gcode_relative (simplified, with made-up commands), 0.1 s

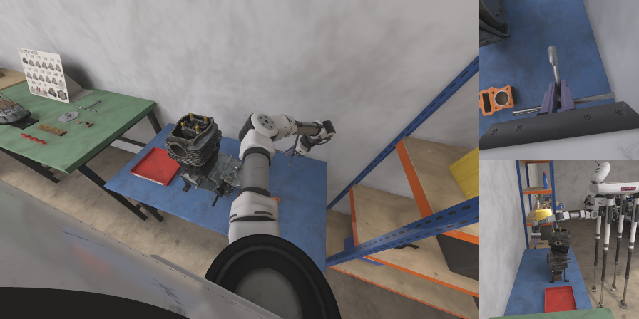R 861 -1 176, 6 49 -87, 100 -3 6, 9. Base. Head 21 50. Camera 242 28 794, 60 23 -77, 36 -93 0

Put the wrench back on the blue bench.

G91 G1 X2.7 Y-1.2 Z-26.2 A1.7 B0.4 C-0.8 S0.0
